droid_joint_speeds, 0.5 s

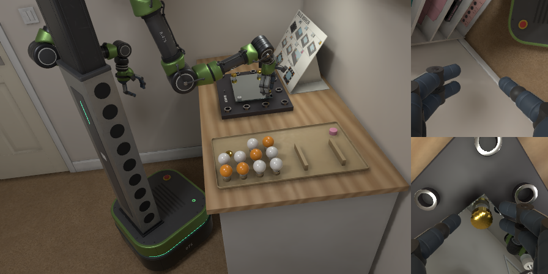R joints 22 5 96 25 -71 140, 533 -354 874, -1 0 -100, -96 -29 1, 46, tips 0 -31 145, 12 31 146, -12 31 147. L joints -1 -51 132 0 -97 1, 164 219 842, 39 0 -92, -92 0 -39, 46, tips 0 32 145, 12 -31 147, -12 -30 147. Torso joints 692. Base. Camera -439 -1171 1594, 46 65 -61, 75 -65 -12

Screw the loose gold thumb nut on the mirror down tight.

[0.00, 0.01, 0.03, 0.00, -0.03, 0.01, 0.63, 0.000, 0.000, 0.000, 0.000, 0.000, 0.000, 0.000, 0.000, 0.000, 0.00, 0.00, 0.00, 0.00, 0.00, 0.00, 0.64, 0.000, 0.000, 0.000, 0.000, 0.000, 0.000, 0.000, 0.000, 0.000, 0.000, 0.000, 0.000, 0.000]
